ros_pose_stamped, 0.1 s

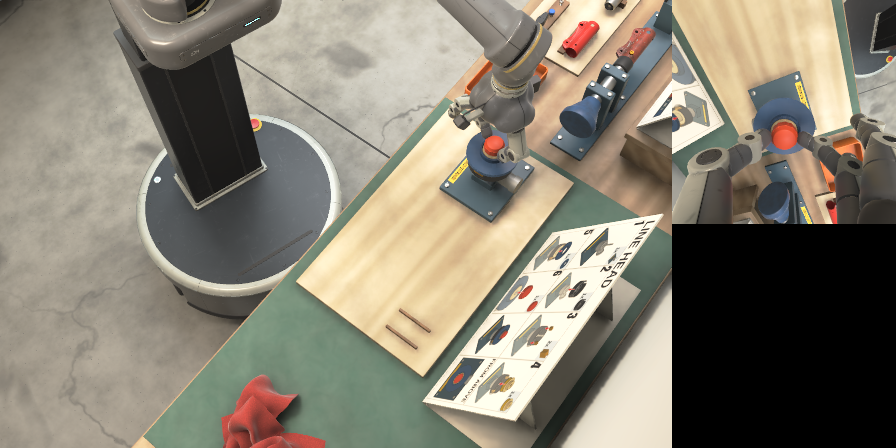R 611 340 158, 0 0 -100, -100 9 0, 33, tips 0 -29 176, 30 95 176, 0 28 178, -30 95 176. Camera 1171 -296 1477, -40 20 -89, 55 84 -5
pose: {position: {x: 0.6108, y: 0.3395, z: 0.1577}, orientation: {x: 0.675, y: -0.738, z: 0.001, w: 0.001}}
gripper: {position: 0.0334}
thumb: {thumb_x: 0.0000, thumb_y: -0.0290, thumb_z: 0.1757}
index: {index_x: 0.0303, index_y: 0.0949, index_z: 0.1759}
middle: {middle_x: 0.0000, middle_y: 0.0276, middle_z: 0.1781}
ring: {ring_x: -0.0303, ring_y: 0.0949, ring_z: 0.1764}

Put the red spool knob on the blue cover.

pose: {position: {x: 0.6116, y: 0.3390, z: 0.1563}, orientation: {x: 0.667, y: -0.745, z: 0.000, w: 0.001}}
gripper: {position: 0.0359}
thumb: {thumb_x: 0.0000, thumb_y: -0.0310, thumb_z: 0.1757}
index: {index_x: 0.0303, index_y: 0.0946, index_z: 0.1761}
middle: {middle_x: 0.0000, middle_y: 0.0296, middle_z: 0.1781}
ring: {ring_x: -0.0303, ring_y: 0.0948, ring_z: 0.1765}
